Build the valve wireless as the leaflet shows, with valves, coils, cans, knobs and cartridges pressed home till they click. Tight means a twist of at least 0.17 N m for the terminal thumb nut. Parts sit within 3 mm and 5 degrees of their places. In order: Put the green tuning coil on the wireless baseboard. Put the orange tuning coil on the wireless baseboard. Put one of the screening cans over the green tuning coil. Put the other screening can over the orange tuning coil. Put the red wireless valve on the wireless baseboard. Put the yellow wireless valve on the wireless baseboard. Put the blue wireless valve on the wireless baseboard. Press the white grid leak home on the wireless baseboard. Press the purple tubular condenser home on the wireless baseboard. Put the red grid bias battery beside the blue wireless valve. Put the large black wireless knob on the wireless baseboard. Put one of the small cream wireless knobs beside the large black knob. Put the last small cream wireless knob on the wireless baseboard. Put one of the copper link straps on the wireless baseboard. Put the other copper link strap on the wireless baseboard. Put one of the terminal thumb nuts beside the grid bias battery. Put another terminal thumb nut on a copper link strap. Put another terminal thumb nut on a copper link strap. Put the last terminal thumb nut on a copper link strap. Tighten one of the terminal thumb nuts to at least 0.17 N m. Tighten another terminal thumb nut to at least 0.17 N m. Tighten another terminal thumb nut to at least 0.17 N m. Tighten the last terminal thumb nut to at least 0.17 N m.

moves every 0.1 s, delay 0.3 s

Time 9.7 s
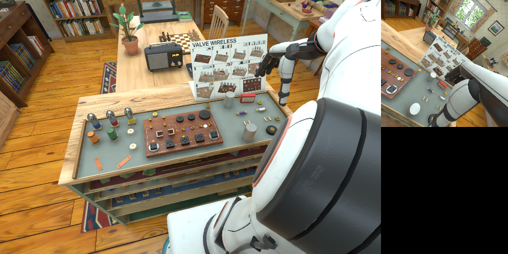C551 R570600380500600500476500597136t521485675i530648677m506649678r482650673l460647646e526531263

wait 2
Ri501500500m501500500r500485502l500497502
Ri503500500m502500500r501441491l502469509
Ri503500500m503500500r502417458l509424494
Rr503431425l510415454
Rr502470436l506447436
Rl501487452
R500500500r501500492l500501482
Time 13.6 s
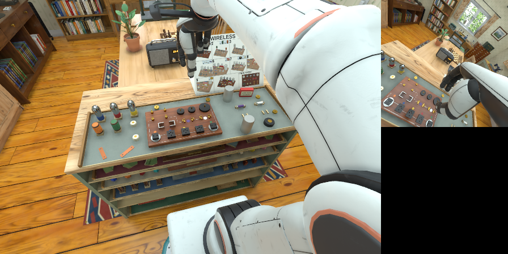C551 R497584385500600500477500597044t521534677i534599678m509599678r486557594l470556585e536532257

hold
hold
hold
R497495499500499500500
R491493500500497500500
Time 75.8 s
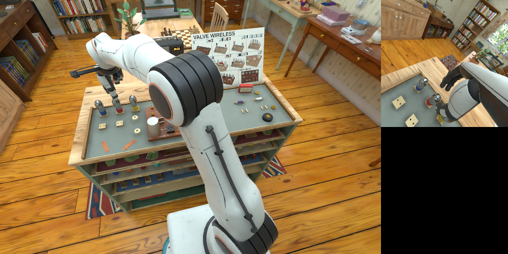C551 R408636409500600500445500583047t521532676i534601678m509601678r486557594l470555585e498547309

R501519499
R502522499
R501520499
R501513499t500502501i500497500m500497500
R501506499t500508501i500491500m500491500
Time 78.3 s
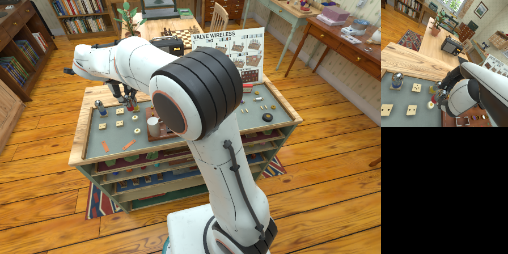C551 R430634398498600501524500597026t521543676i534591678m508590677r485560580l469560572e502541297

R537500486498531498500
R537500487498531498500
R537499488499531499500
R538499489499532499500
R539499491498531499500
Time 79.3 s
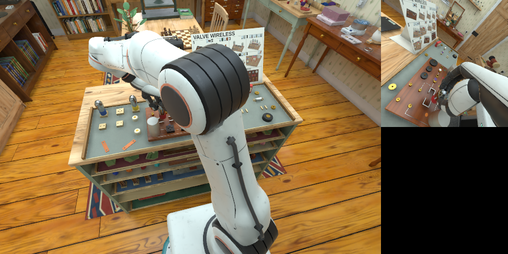C551 R469633386499600501599501515026t521543676i534591678m508590677r485560580l469560572e505540300

R540499496498531499500
R540499497498531499500
R539500498499531499500
R538501499499531500500
R535503499499528500500
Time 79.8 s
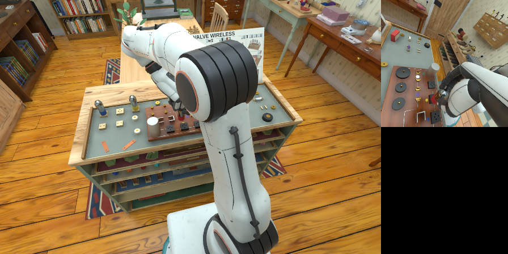C551 R490632384500600501590501457026t521543676i534591678m508590677r485560580l469560572e509542306

R526507499499522500500
R515511498500515500500
R507508499500507499500t503537486i497478492r500502499
R502503499
R500501499t503535487i497479493m500484493
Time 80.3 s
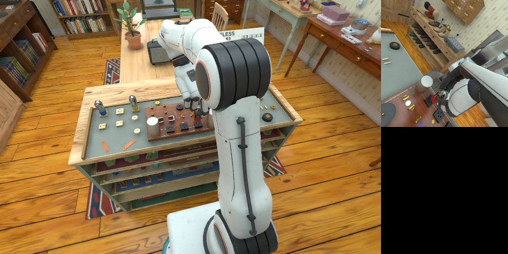C551 R507635384499600500558500419026t521543676i534591678m508590677r485560580l469560572e516544313

R501501498500500500500t502528491i497483495m500487495
R501500499t502526492i497484495m500488495
hold
hold
R501500499
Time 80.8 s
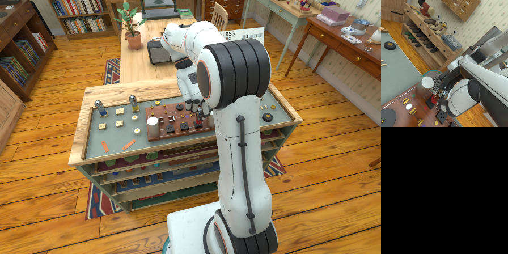C551 R508637384500600500555499416026t521543676i534591678m508590678r486561579l469560572e517544314

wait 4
R500499499
hold
hold
hold
R499500499
R499500500
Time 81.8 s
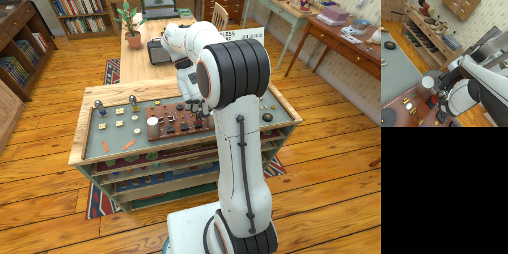C551 R508637384500600500555499416027t521542676i534591678m508590677r486561579l469560572e517544315

R498501501501500499500
R499501502
R499501501
R500502499
R501503498
R501503499
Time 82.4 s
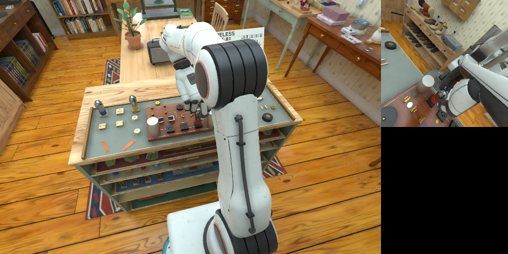C551 R507638385501600500555500416027t521542676i534591678m508590677r486561579l469560572e516545315

R501503499t502529490i498483494
R501505499t503533489i497481494m500486495
Rt504537487i497480493m500484494
Rt504538486i496479493
hold
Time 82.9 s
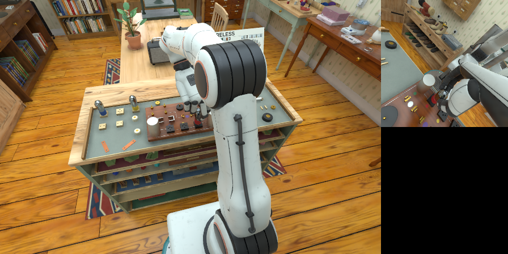C551 R507639385501600501555500416026t521542676i534591678m509589677r486561579l469560572e516545316

hold
R501501499
R501497499
R502496500
R502495500t504535487i497480493m499485493
R502498499t503528491i498483495m499488495
R501501499t503527492i498484495m499489496
R501503499m500489496
R501503499
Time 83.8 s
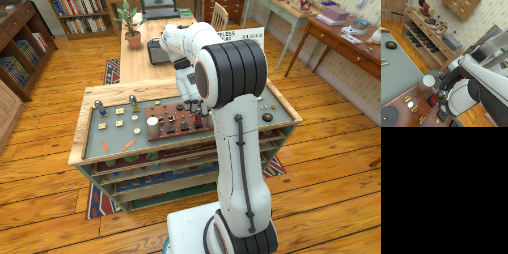C551 R507638385501600500555500416026t521542676i533591678m509590677r486561579l469560572e516545315

R501503499
R501503499
hold
Rt503531489i497482494m499487495
Rt504535487i497480493m499485494
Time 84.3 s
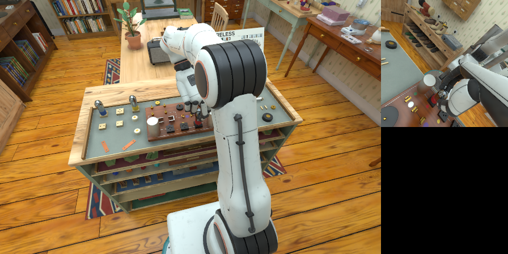C551 R507640385501600500555500416027t521542676i534591678m509590678r486561579l469560572e516545316

Rt505538485i496478492m499483493
R501501499
R501503499
R501505499
R500506499
R500506499
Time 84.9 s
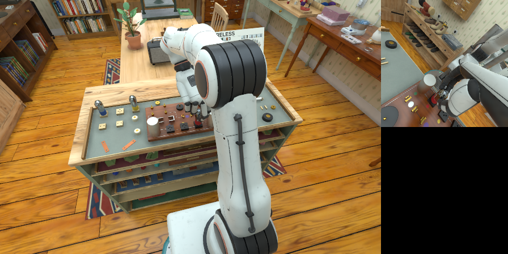C551 R507640385501600500555500416026t521543676i534591678m508590677r486561579l469560572e516545316

R501507500
hold
R501507499
hold
R500507499t505539486i497480494m500483493
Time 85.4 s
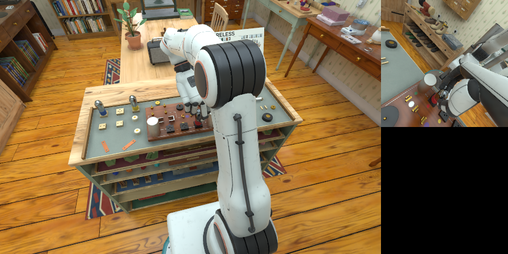C551 R507641385501600501555500416026t521543676i534591678m508589677r486561579l469560572e516546316

hold
hold
R501505499
R501505499
hold
hold
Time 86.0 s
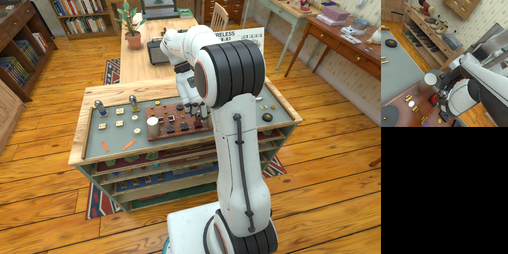C551 R507642385501600501555500416026t521543676i534591678m508589677r486561579l469560572e516546316

R501503499
R501501499
R501499499
R501497499
hold
Rt504535487i497481494m499484493
Rt505538485i497479493m499482492
hold
R501499499
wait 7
Rt504536486i496480493m500483492
Rt502518495i498490497m500492497
Rt500499500i501500500m499500500
Ri501501500m500501500
Rt500499500i500502500m500502500r501500500l499500500
Rt500499500i499502500m500502500
Rt500498500i500503500m500503500
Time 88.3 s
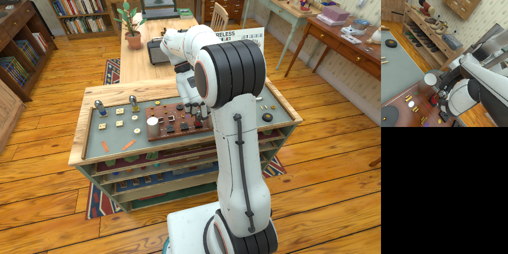C551 R507642385501600500555500416029t521541676i535592678m507590678r486561579l469560572e516546316

Rt500497500i500503500m500503500r499500500l501500500
Rm500502500
Rm501501500r499498506l501500504
Rt501500500i499499500r500498505l501498505
R501493499r500497509l502497508
R501483499r500500506l501498504
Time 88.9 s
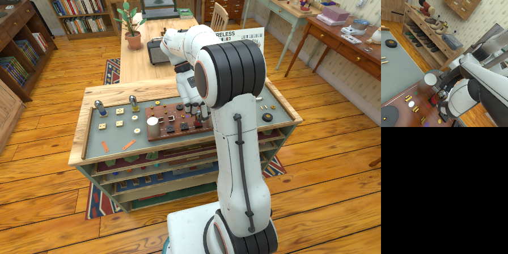C551 R507642385501600500555500416037t520537676i535596678m508595678r486561579l468560572e516546316

R499474500500497500500m500501500r500501505
R496472501500491500500r500500503l500500502
R487477504500483500500t500495500i500506500m500506500r500500503
R476485509500474499500r500499502l500500502
R468493511499469499500r500499502l501500502
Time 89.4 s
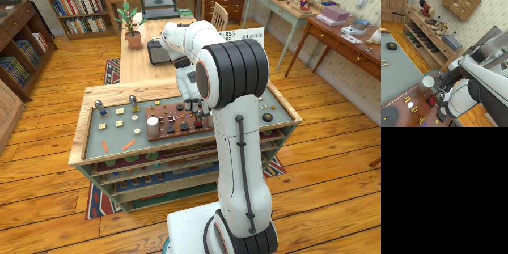C551 R507635385501600501556500417037t521537676i534595678m509595678r486559589l469557579e517544314

R465498512500468499500t500498500
R466500513501469500500r500499501l501500502
R466501513501468500500l500499501
R466501512500468500500l500499501
R465501512500468500500
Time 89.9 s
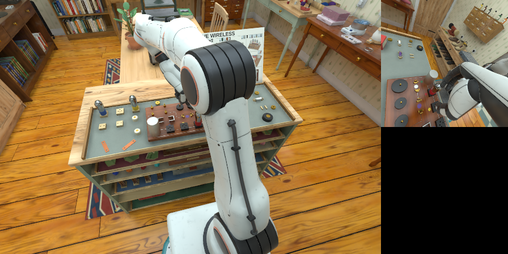C551 R494628390501600500588499452047t521532676i534601678m509601678r486558593l470557583e510544311

R466501513501468501500
R466501512501468501500
R466501512501468501500
R465501512501468502500
R466501513501468502500
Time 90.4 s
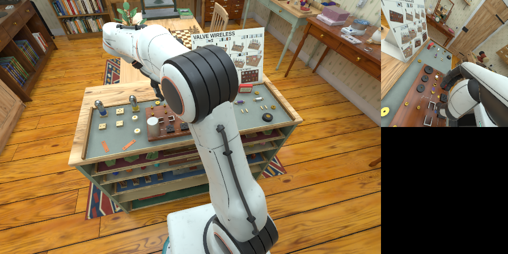C551 R475629397502600499599498511048t521532676i534601678m509601678r486557594l469556584e503545308

R466500513501468502500
R466500513502468502500
R466500512502468502500
R466501511501468501500
R466501512501468501500
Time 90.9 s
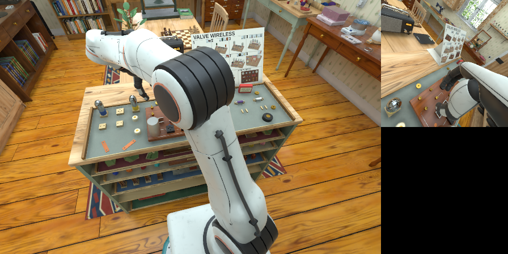C551 R455630404502600499575499566048t521532676i534601678m509601678r486557594l469556584e501544304

R467501513501469502500
R468502513501469503500
R475506510501474503500
R484509506501481502500
R493508502501489502500
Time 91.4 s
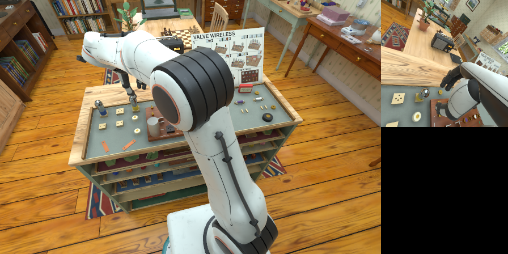C551 R436631411502600499524500597048t521532676i534601678m509601678r486557594l469556584e501544304

R499505500501496502500
hold
R502501500
R501500500500500501500
R501500499
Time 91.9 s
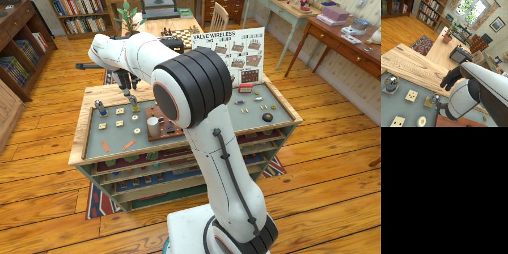C551 R427635414501600500494500600048t521532676i534601678m509601678r486557594l469556584e501545306

hold
hold
R501500499
R501505499
R501511499
R501518499
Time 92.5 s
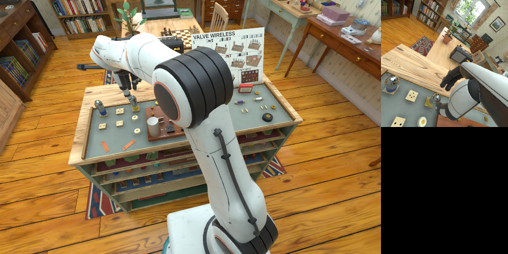C551 R427636414500600500494500600048t521532676i534601678m509601678r486557594l469556584e501544306

R501522499
R501520499
R501514498t500503500i500496500m500497500
R501506499t500508500i500490500m500492500
Rt500511500i500487500m500488500
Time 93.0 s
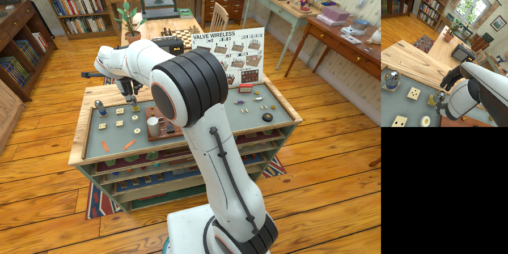C551 R427645414500600500494500600048t521532676i534601678m509601678r486557594l469556584e500546307

Rt500511500i500488499m500488500
Rt500501500i500498499m500495500
Rt501507498i499495498m500498498
R501500499t503523493i498488497m500492496r500500497l501500497
Rt504538487i497481494m499485493r500500496l501501496
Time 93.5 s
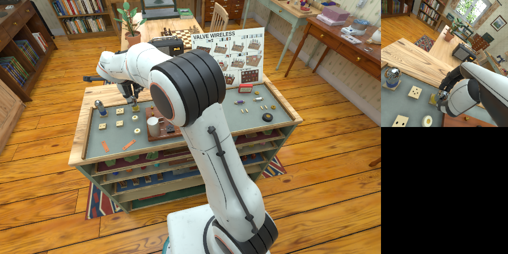C551 R427648414500600500494500600029t521539677i534590679m509590679r486557594l469556584e499546308

R501497499t505540485i497479493m499483492r500500496
R502490499500501500500t505540485i496477492m499481492r500500496l501501496
R502483499500503500500r500500496
R504478498500512500500r500501496l501501497
R507477496500522500500r500501496l500501497
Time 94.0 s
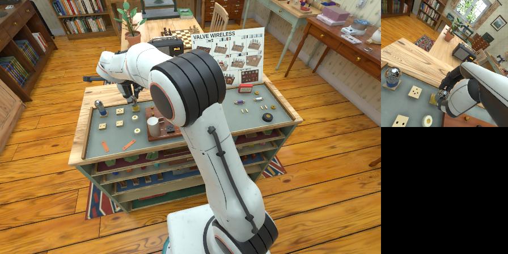C551 R427647414500600500494500600026t521542676i534590678m508590677r486557589l470557580e499546308

R511479494500528500500
R516482491500530500500r499501496l500501497
R521486489500531499500
R523489487499532499500
R524492487499532499500m500482492r500502498l500501498
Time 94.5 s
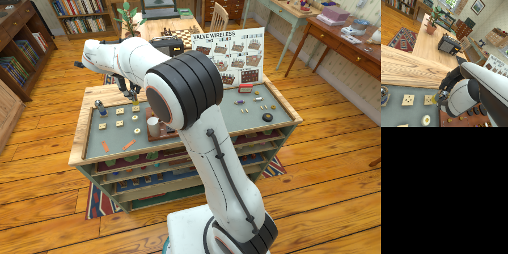C551 R431636412499600500529500596026t521542676i534590678m508589677r486558584l470558575e498546306

R525495487499531499500
R525497487498531498500
R526498487498532498500r499502499
R525499487499531499500
R525500486499531499500
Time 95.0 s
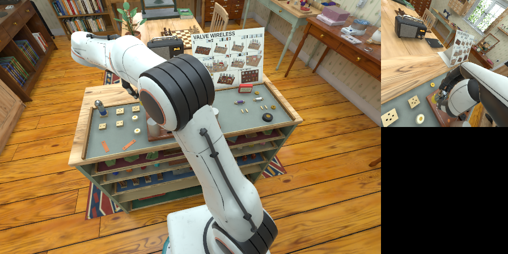C551 R443632406499600501578500563026t521542676i534590678m508589677r486560580l469560572e495548307

R526501486498531499500
R526502487498531499500
R526501487499532499500
R525501487499532500500
R526501486498531500500
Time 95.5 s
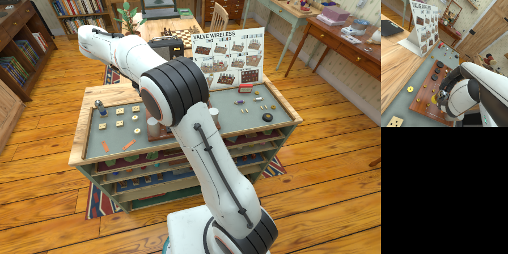C551 R457631399500600501600500508026t521542676i534590678m508589677r485561579l469560572e493552313

R526500486498531500500
R526500486499532500500
R526501487499531500500
R527501486498531500500
R527501486498532500500
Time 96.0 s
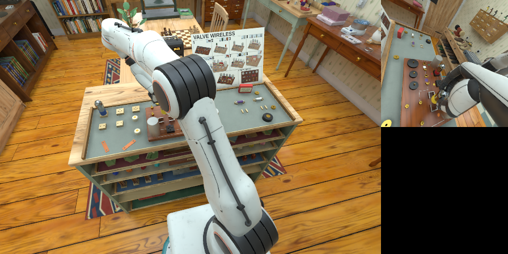C551 R470632392500600501587501450026t521542676i534590678m508589677r485561579l469560572e497554319

R526501486499532500500
R526501486499531500500
R525503486499530500500
R522505488499528501500
R515508492499521501500
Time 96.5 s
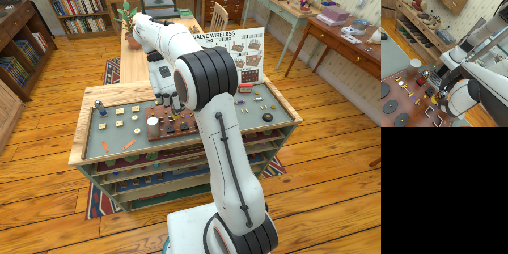C551 R483633385500600501544501410026t521542676i534590678m508589677r485561579l469560572e507551320

R508509496499513501500
R502506498500506500500
R501502498
R501501498
hold
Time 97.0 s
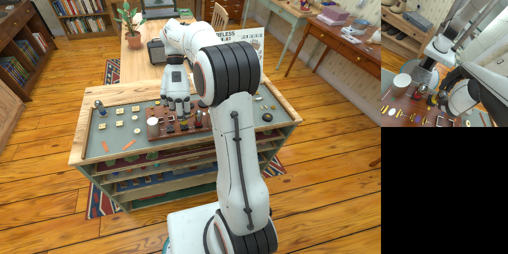C551 R491637381500600500506500400026t521542676i534590678m508589677r485561579l469560572e516548319

Rt505539485m499483493
hold
R501500499
hold
hold
hold
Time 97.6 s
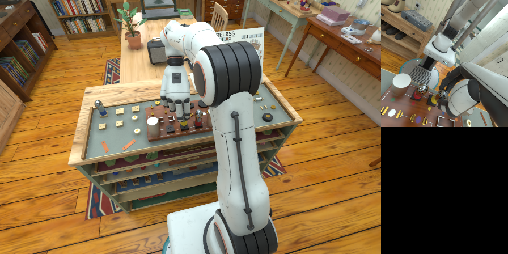C551 R491637381501600500505500400026t521542676i534590678m508589677r485561579l469560572e516547319

R501500499500500501500
R502502499
R502502499
R501502499
R501503499
R501504499
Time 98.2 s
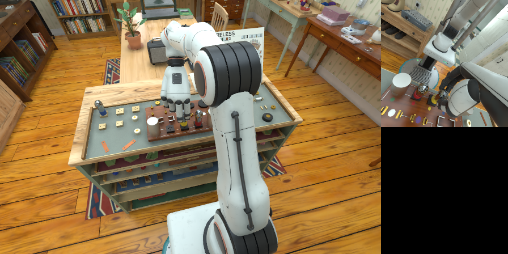C551 R491638381500600500505500400026t521542676i534590678m508589677r485561579l469560572e516547319

R501504499
R501503499
hold
hold
R501502499
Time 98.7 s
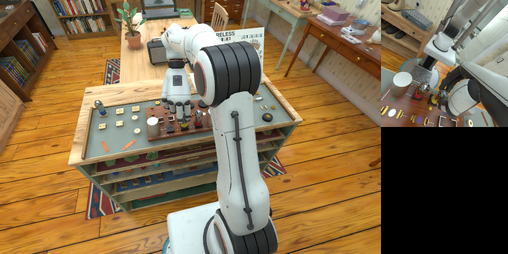C551 R491640381500600500505500400026t521542676i534590678m508589677r485561579l469560572e516548319

R501504499
R501506499
R501507499
hold
R501506499
R501507499
R501508499
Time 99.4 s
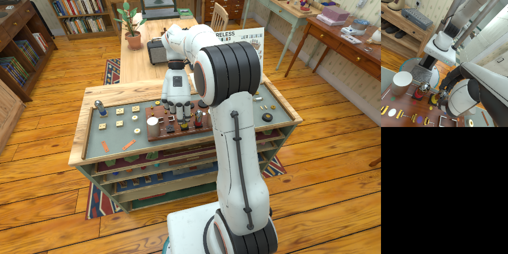C551 R491641381500600500505500400026t521542676i534590678m508589677r485561579l469560572e516548320

hold
Rm500482492
R500505499
R501506499
R501507499
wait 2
R501504499
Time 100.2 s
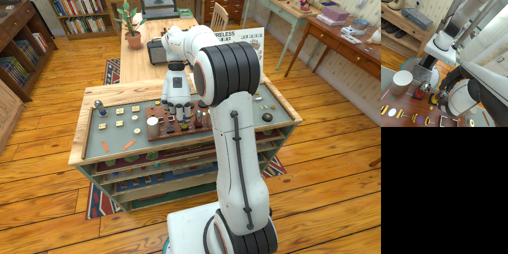C551 R491642381500600500505500400026t521542676i534590678m508589677r485561579l469560572e516548320

R501501499
R501498499
R500497499
R500497499
hold
R501497499
hold
R501499499
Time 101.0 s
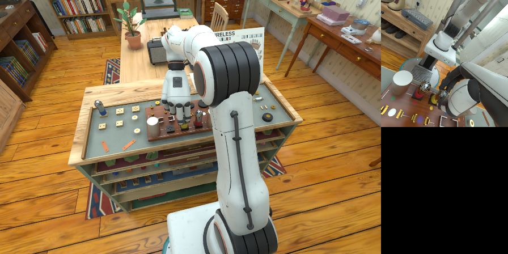C551 R491642381500600500505500400026t521542676i534590678m508589677r485561579l469560572e516548319

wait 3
Rt504533489i497481494m500485494
Rt501514497i499492498m500493498
Rt500499500i500501500m500501500
hold
Rt500499500i500502500m500502500
Rt500499500i500502500m500502500r501500500l499500500
Rt500497500i500505500m500504500r501500501l499500501
Rm500505500r501500504l499499502
Ri499502500m501503500r500499506l501498504
Rt501500500r500497510l502497508
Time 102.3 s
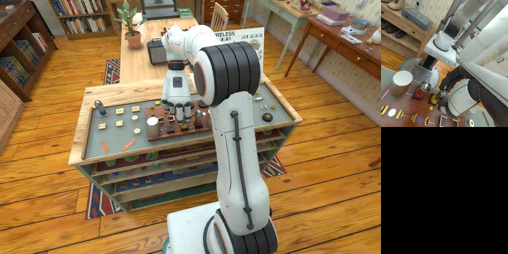C551 R491642381500600500505500400032t521539677i534593679m508592678r486561579l468560572e516548320

Ri500499499r499497508l502499505
R501491499t500501500r499499503l502497505
R501480499500499500500t500501500r499500503l501498504
R500474500500495500500
R498476500500491500500t500498500i500502500m500502500l500500502
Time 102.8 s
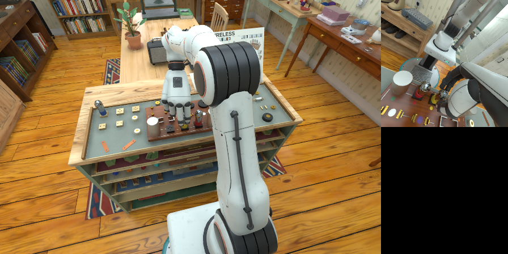C551 R491642381500600500505500400038t521536677i533596678m509596678r486558590l469557579e516548320

R492480501500482500500t500495500i500506500m500505500r500499502l500501502
R485485503500474499500t500495500
R480492504500470499500
R477496505500468499500
R475498505500468499500
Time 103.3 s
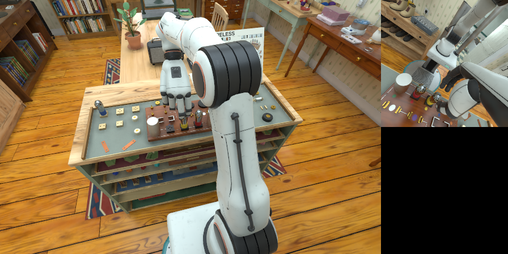C551 R490630382499600500521501402041t521535677i534598678m509598678r485558593l470555584e514547317

R474499505501468499500
R474500505501468499500
R474500506501469500500
R473500506501469500500
R473500506501468500500
